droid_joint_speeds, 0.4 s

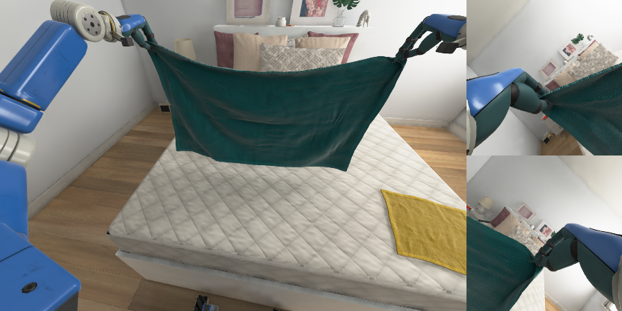R joints 86 81 -66 75 86 -29 15, 766 -395 556, 64 10 -76, 76 9 65, 0, tips 13 39 124, 21 47 124, 2 50 125. L joints 67 69 -29 73 71 -45 8, 771 376 557, 64 -9 -77, -76 12 -64, 0, tips 14 -41 124, 22 -49 125, 4 -48 126. Torso joints 487. Base. Head 9 41. Camera 138 3 665, 74 12 -66, 15 -99 -1

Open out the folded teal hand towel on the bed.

[-0.04, 0.01, 0.02, -0.03, 0.08, 0.02, -0.08, 1.00, 0.000, 0.000, 0.000, 0.000, 0.000, 0.000, 0.000, 0.000, 0.000, 0.03, -0.02, -0.02, 0.03, -0.06, -0.02, 0.05, 1.00, 0.000, 0.000, 0.000, 0.000, 0.000, 0.000, 0.000, 0.000, 0.000, 0.000, 0.000, 0.002, -0.001, 0.00, 0.00]
